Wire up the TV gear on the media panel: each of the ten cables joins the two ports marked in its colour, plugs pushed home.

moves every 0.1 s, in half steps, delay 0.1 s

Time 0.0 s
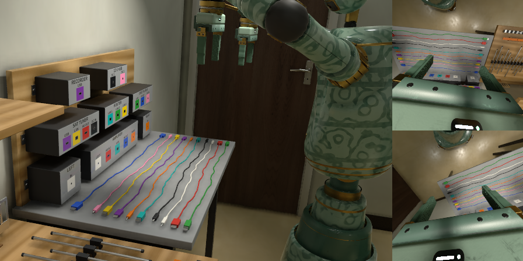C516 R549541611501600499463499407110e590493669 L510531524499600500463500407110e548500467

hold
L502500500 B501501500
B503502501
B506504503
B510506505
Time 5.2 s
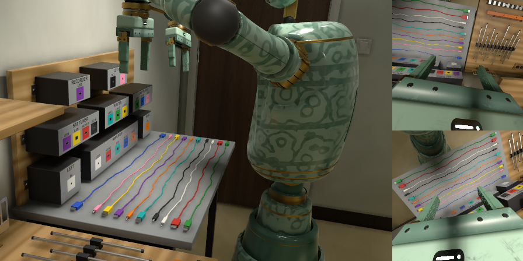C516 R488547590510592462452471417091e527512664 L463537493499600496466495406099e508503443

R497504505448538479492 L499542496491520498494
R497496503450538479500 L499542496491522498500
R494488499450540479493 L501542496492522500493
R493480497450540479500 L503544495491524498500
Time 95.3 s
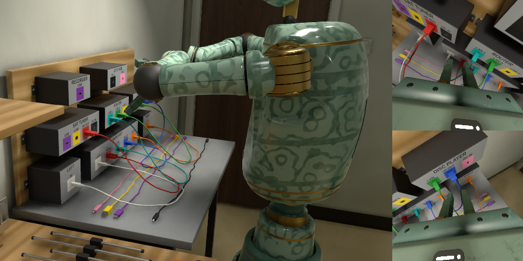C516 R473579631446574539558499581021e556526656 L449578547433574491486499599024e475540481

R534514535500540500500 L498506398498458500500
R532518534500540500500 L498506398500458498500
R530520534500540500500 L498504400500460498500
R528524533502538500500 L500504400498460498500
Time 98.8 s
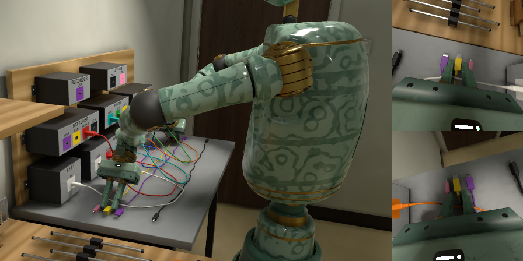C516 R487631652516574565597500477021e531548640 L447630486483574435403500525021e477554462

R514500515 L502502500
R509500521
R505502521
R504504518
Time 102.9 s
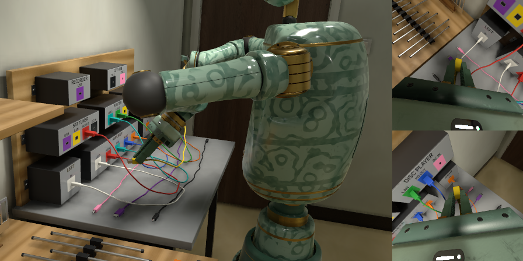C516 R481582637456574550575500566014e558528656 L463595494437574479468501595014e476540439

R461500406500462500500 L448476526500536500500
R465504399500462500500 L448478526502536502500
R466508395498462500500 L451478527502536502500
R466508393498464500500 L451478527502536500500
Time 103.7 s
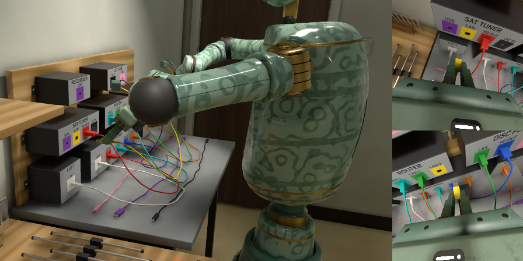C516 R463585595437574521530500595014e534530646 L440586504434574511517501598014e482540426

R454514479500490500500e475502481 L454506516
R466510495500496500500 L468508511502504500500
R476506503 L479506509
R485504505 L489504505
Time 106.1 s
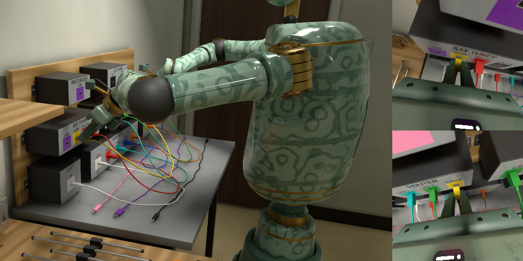C516 R447589593435575515523500597014e526532639 L424587509435574515523500597014e479540432

R471500508504500509500 L469500507502500508500
R471500508501496504500 L471500506501496504500
R477498507499496496500 L477498505500494498500
R477498507500502498500 L477498505502502498500
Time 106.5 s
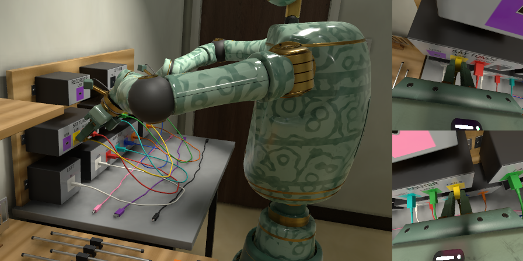C516 R445589593435575515522500598014e525533638 L423587509434574515522500598014e479540433

R479498505501508504500 L477498505502508502500
R484500503501504506500 L484500503503504505500
R495500503502498508500 L492500502502498508500
R500500502 L498500500
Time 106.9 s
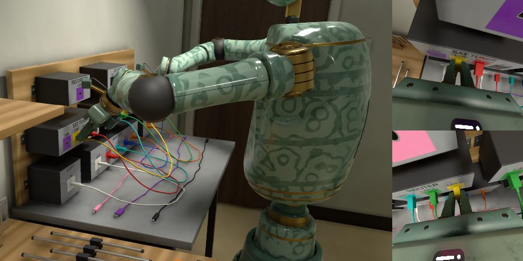C516 R445589593437576516524500597014e524532638 L423587509436575516524500597014e479540432

R504500501 L502500500
L504500499
hold
hold
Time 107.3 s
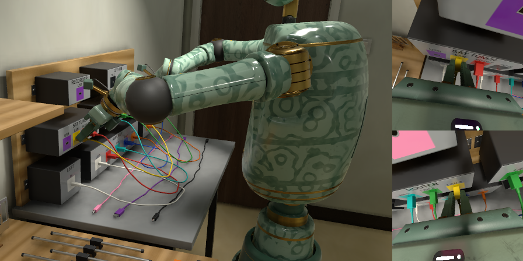C516 R445589593435575516523500597014e525532639 L423588509434573516523500597014e479540432

R502498502500500500510 L502498500500500498510
hold
L504498499500500500500
hold
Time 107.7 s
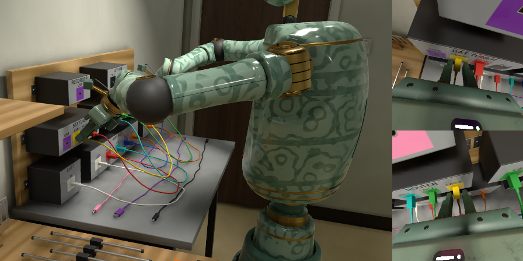C516 R446589594435575516523500597024e525532639 L423588509434574516523500597024e479540432

R510490498 L510490498
R525472494 L525470494
R545454500500504500500 L544454488500494500500
R560444511500512502500 L559446479500486500500
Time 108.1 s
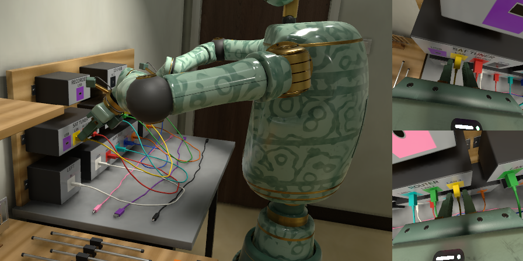C516 R448587593435575516523500597024e526531640 L426585509434574516523500597024e480539430

R560454532500522500500 L556458475500476500500
R547478555500530500500 L541484474500466500500e490478512
R534498570500536500500e524486517 L529504475498462498497
R531504573500538500500 L523508474498460498500
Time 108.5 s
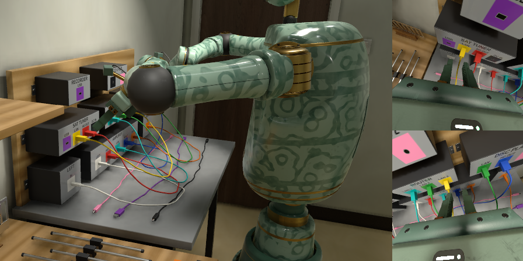C516 R460578599438574525537500593024e533526645 L437577504432573505507499600024e480534429

R532500571502538500500 L525508474500460498500
R536502572502538500500 L527510474500460500500
R534502570500538500497 L523512476498460500500
R532504573500538500500 L520514477498460498500
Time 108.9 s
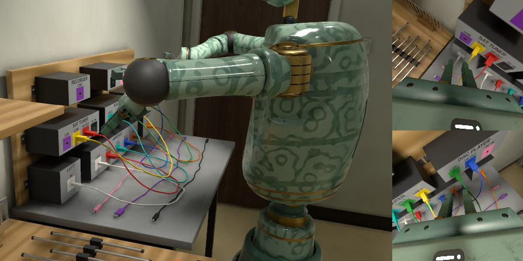C516 R467578614447574541561500579024e538524648 L442579498434574486478499598021e477532434

R532504573500538500500 L518516478500462498500
R534502570500538500500 L514518479500462500500
R536502568500536500500 L510522479498460500500
R536502568502536500500 L508526480498460500500
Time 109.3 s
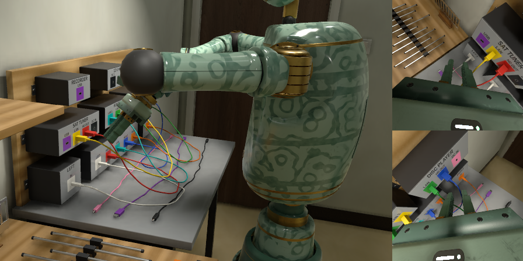C516 R474579630460574554581500559021e544524651 L445583494441574468452499588021e475528441

R534504568502538500500 L506526482500462500500
R533508564500538500500 L505528485500462500500
R531516557500536500500 L503530485500462500500
R530528551500536500500 L503528485500462500500
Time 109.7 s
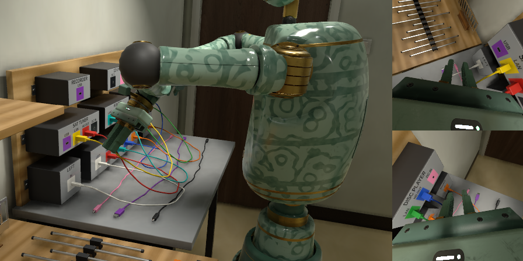C516 R482581644476574563594500535021e549524653 L446589490453574452428500570021e473526448

R526540541500538500500 L504534489500462500500
R521552532500538500500 L502544498500462500500
R515564521500536500500e468512487 L498560511500462500500
R508576510500536500500 L493576526502466500500
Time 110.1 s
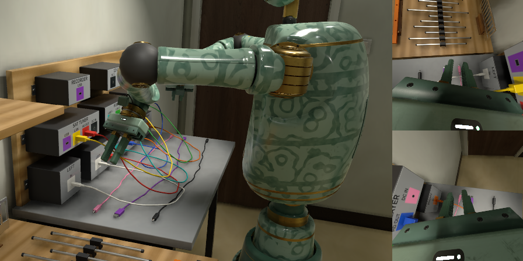C516 R487589653495574567600500508021e548527653 L447597488468574440411500547021e472528455

R497582497500536500500 L493576532502472500500
R485586481500532500500 L494560528500480500500
R480576474500526500500 L498536517500490500500
R485556477500518500500 L499516506
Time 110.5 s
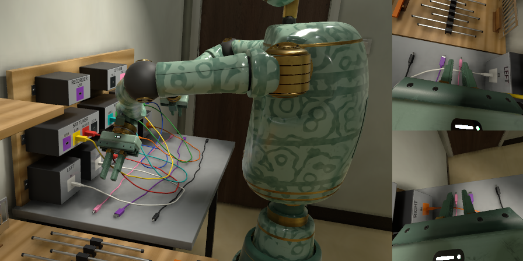C516 R487607653513574566598500481021e536533647 L445612494483574435403500526021e473539467

R490534484498510502500
R496514493498504502500
hold
hold
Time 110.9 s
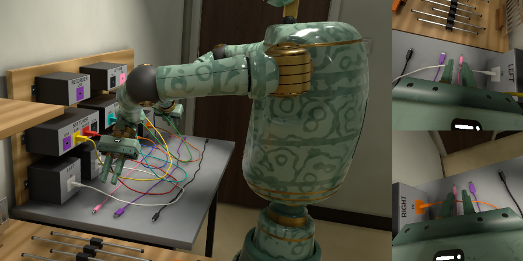C516 R485615650519574564596500472021e530538642 L445614494483574435403500525021e473541469

L500500500
hold
hold
R500514510 L496514491500496500500
R500530520500502500500 L492532483
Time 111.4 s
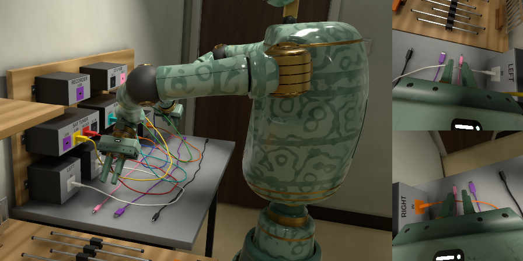C516 R484616650518575564596501472021e530538642 L445614495483574435403500525021e473541469

R496544528500504498500 L483546477500496500500
R492550530 L476550475
R493548526 L479548480
R496540519 L485540487
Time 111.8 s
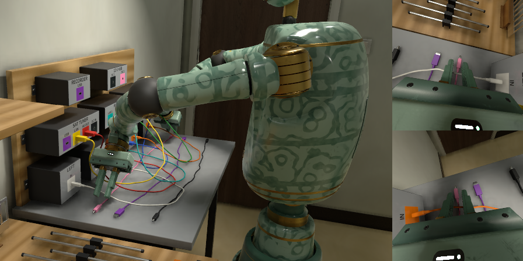C516 R484625656520574564595500470021e529544640 L441624490485574434402500522021e474547468

R498530511 L492530492500500500500
R499522506 L496522493
R500512502 L499514496
hold
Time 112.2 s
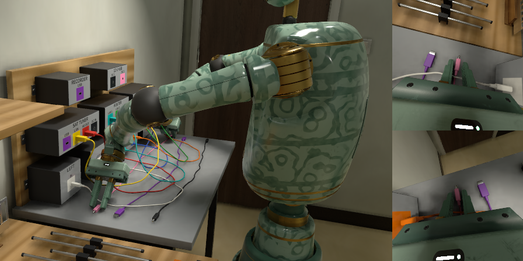C516 R483631659520574564595500470021e528548638 L439630488485574434402500522021e476553469

L500502502
R500502500500500500479 L500502502500500498479
hold
hold
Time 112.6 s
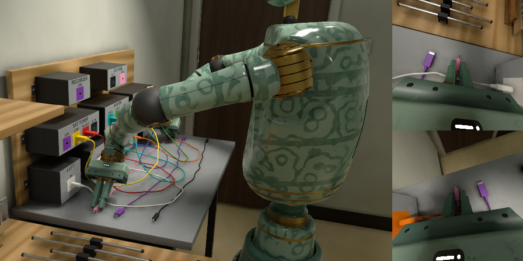C516 R483631658520574564596500470010e528548637 L439630488485574434402500522010e476553469

hold
L500502500502500500500
hold
hold
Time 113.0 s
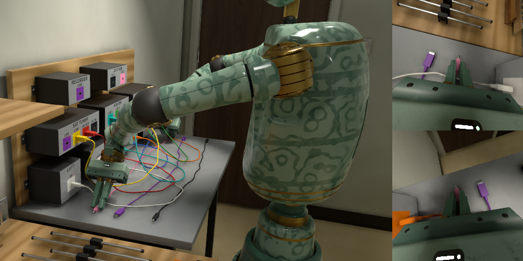C516 R483631658520574564596500470010e528548637 L439630488485574435402500522010e476553469

R512480497 L515480501
R528460490 L531460499
R559458481 L560454493500502500500
R589472474500498500500 L591464484500504500500
